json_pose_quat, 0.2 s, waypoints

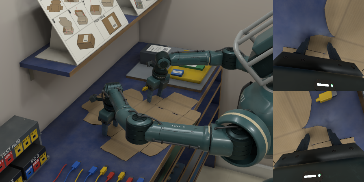R 624 -91 836, 22 3 -97, -9 -99 -5, 61. L 623 214 836, 20 -3 -98, 8 -100 5, 61. Base. Camera -375 1181 1851, 56 -64 -52, -77 -64 -4
{"right": {"position": [0.624, -0.091, 0.836], "rotation": [0.018, -0.993, 0.047, -0.111], "gripper": 0.061}, "left": {"position": [0.623, 0.214, 0.836], "rotation": [0.021, 0.994, 0.040, 0.102], "gripper": 0.061}, "base": [0.000, 0.000, 0.000]}

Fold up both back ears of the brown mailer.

{"right": {"position": [0.623, -0.086, 0.847], "rotation": [0.027, -0.993, 0.045, -0.110], "gripper": 0.060}, "left": {"position": [0.623, 0.209, 0.846], "rotation": [0.030, 0.993, 0.040, 0.103], "gripper": 0.060}}
